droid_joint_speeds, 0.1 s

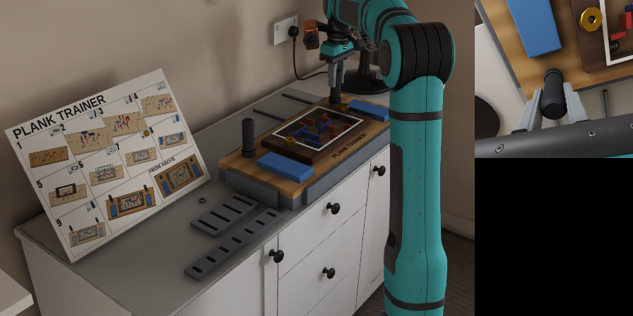R joints 20 12 88 0 80 -40, 742 -242 134, 0 0 -100, -35 94 0, 29. Camera -563 661 792, 79 -35 -50, -42 -91 -3

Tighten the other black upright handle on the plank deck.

[0.00, -0.01, 0.01, 0.00, 0.00, 1.95, 1.00]
